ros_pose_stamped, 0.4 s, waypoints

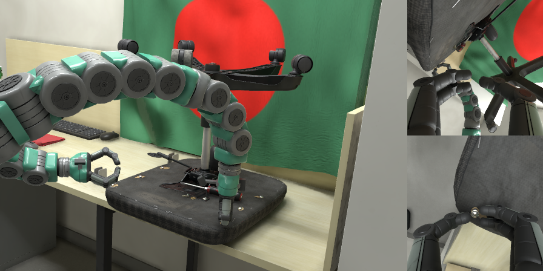R 654 -591 66, 0 0 -100, 95 32 0, 12, tips 0 -15 129, 12 14 131, -12 14 131. L 680 -235 152, 58 -82 1, 58 42 70, 11, tips 0 15 130, 12 -13 131, -12 -14 131. Camera -406 -931 591, 90 36 -25, 39 -92 7
right_pose: {position: {x: 0.6539, y: -0.5910, z: 0.0658}, orientation: {x: 0.583, y: 0.813, z: -0.002, w: 0.000}}
right_gripper: {position: 0.0125}
right_thumb: {thumb_x: 0.0000, thumb_y: -0.0154, thumb_z: 0.1293}
right_index: {index_x: 0.0115, index_y: 0.0144, index_z: 0.1306}
right_middle: {middle_x: -0.0115, middle_y: 0.0140, middle_z: 0.1305}
left_pose: {position: {x: 0.6805, y: -0.2353, z: 0.1523}, orientation: {x: 0.536, y: 0.458, z: -0.064, w: 0.706}}
left_gripper: {position: 0.0110}
left_thumb: {thumb_x: 0.0000, thumb_y: 0.0147, thumb_z: 0.1297}
left_index: {index_x: 0.0115, index_y: -0.0133, index_z: 0.1305}
left_middle: {middle_x: -0.0115, middle_y: -0.0135, middle_z: 0.1310}

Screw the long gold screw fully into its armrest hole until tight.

right_pose: {position: {x: 0.6569, y: -0.5876, z: 0.0658}, orientation: {x: 0.123, y: 0.992, z: -0.001, w: -0.001}}
right_gripper: {position: 0.0116}
right_thumb: {thumb_x: 0.0000, thumb_y: -0.0150, thumb_z: 0.1292}
right_index: {index_x: 0.0115, index_y: 0.0141, index_z: 0.1301}
right_middle: {middle_x: -0.0115, middle_y: 0.0143, middle_z: 0.1307}
left_pose: {position: {x: 0.6806, y: -0.2350, z: 0.1524}, orientation: {x: 0.535, y: 0.458, z: -0.065, w: 0.707}}
left_gripper: {position: 0.0102}
left_thumb: {thumb_x: 0.0000, thumb_y: 0.0148, thumb_z: 0.1297}
left_index: {index_x: 0.0115, index_y: -0.0136, index_z: 0.1307}
left_middle: {middle_x: -0.0115, middle_y: -0.0136, middle_z: 0.1309}
